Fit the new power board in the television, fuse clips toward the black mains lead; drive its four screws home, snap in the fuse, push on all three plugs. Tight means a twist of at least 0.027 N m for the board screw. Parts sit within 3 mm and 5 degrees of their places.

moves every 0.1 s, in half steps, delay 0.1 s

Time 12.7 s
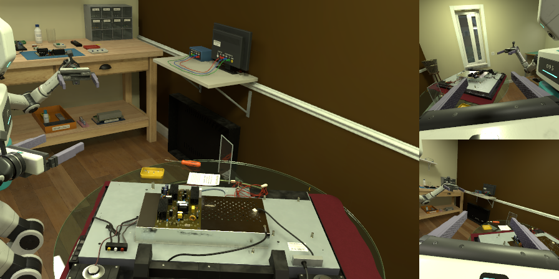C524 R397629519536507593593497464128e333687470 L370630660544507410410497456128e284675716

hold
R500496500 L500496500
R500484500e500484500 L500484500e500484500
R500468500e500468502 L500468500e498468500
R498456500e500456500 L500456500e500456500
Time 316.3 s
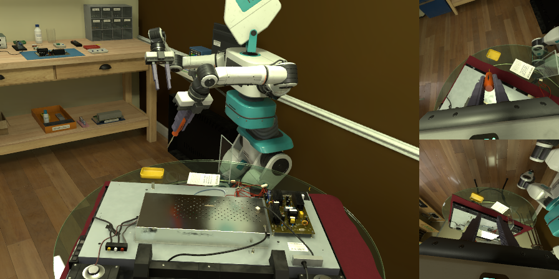C524 R455637689520582446594500535046e462628781 L476642591464586537581509558022e571587591

L455498596522494501500
L461498599523494500500
L465500600523494498500
L468502601523494498500
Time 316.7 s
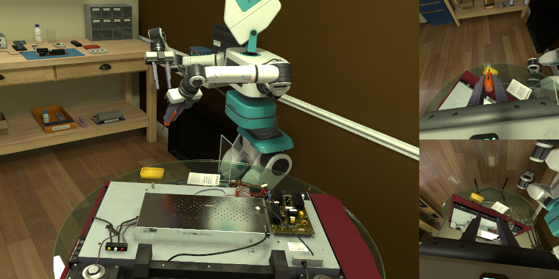C524 R455637689520582446594500535046e462628781 L467641613463579549578497563022e566586592

L474508603524496496500
L480510604524496496500
L484512603524496494500
L490514605525498492500
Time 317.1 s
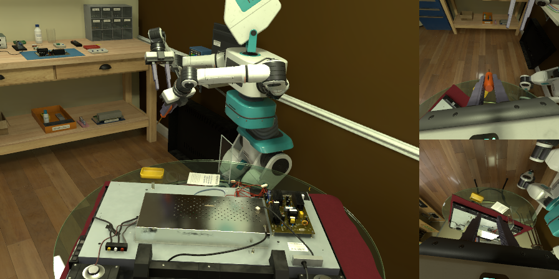C524 R455637689520582446594500535046e462628781 L462644636465571561575482564022e561586593

L495520604525498490500
L501526603525498490500
L504530598523500489500
L501534587517500490500
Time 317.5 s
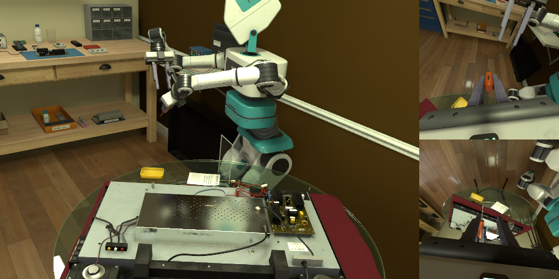C524 R455637689520582446594500535046e462628781 L462649659470561573572465559022e554588595

L494536573512500493500
L491528551507500498500
L492520531
L497510514
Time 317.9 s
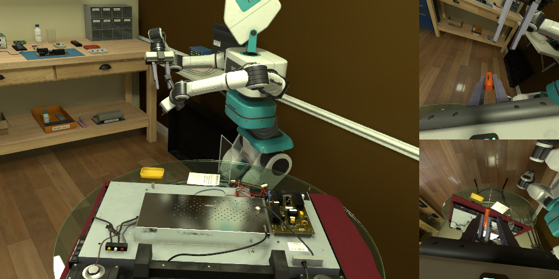C524 R455637689520582446594500535046e462628781 L461656671472558576571459557022e547591596

L499504504
hold
hold
R502516490
R507532479
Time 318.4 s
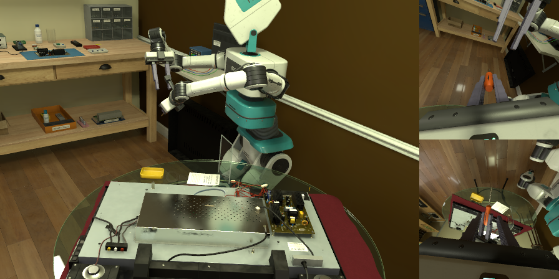C524 R455638689520582446594500535046e462629781 L461656672472558576571459557022e546591597

R511542472
R512544468
R512546468
R510548469
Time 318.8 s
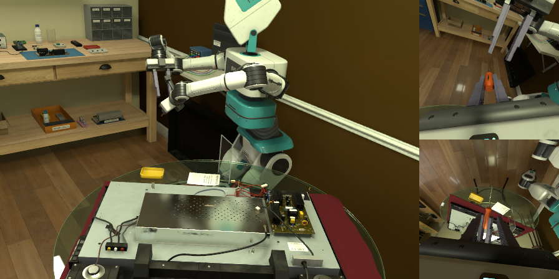C524 R458647682520582447594500535046e463634778 L461656672472558576571459557022e546591597

R510546469
R512544470
R508536475
R506528483
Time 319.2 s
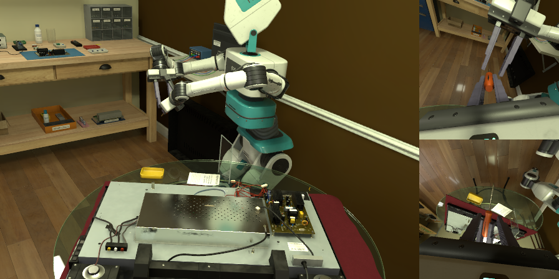C524 R460657676520582447594500535046e464639775 L461656672472558576571459557022e546591597

R502514492
hold
R500500500
R500500500500500500460
R500500500500500500460
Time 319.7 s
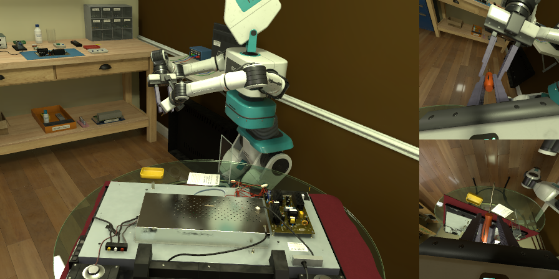C524 R460660674520582446594500535046e464640775 L461656672472558576571459557022e546591597

R500500500500500500460
R500500500500500500465
hold
hold
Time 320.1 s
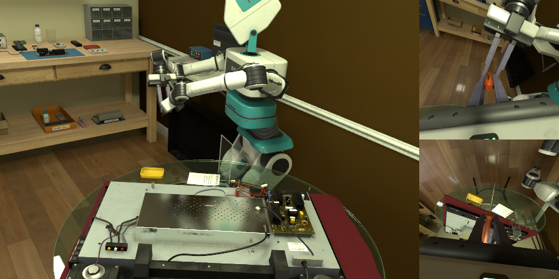C524 R460660674520582446594500535026e464640775 L461656672472558576571459557022e546591597

hold
hold
L499500498500500500510
L499500498500500500509
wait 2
L504492491500500500512
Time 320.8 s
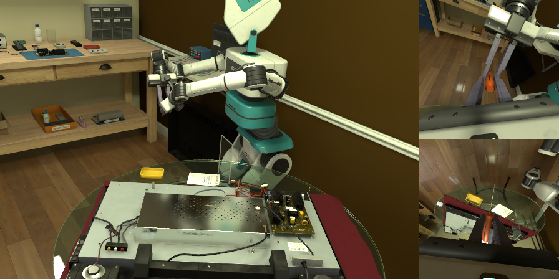C524 R461660674520582446594500535026e464640775 L461656672472558576571459557031e546591597

L510480476
L516468459
L520460443500498500500
L519468431499492498500
